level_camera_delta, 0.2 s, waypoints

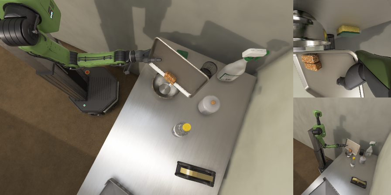R 79 836 429, 70 -59 -40, 71 49 51, 0, tips 17 41 124, 21 55 126, 4 51 125, -11 45 119. Camera 1024, 1 97 26, 100 -1 0

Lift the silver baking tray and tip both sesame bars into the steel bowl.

R500497499502500496500t494538477i497468481m501496498r501496497
